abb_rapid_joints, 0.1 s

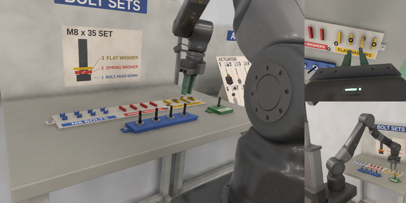R joints 23 47 76 8 54 137, 563 -258 915, 9 8 -99, 26 -96 -5, 24. Torso joints 476. Base. Camera -58 319 1116, 79 -54 -29, -55 -84 6
MoveAbsJ [23.1,47.2,76.3,7.8,53.5,137.3], vmax, fine, tool0;
g_MoveTo 23.6;
Set_torso [475.8];
Set_base [0.0,0.0,0.0];

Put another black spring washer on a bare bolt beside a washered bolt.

MoveAbsJ [22.7,50.0,74.0,2.0,55.3,144.6], vmax, fine, tool0;
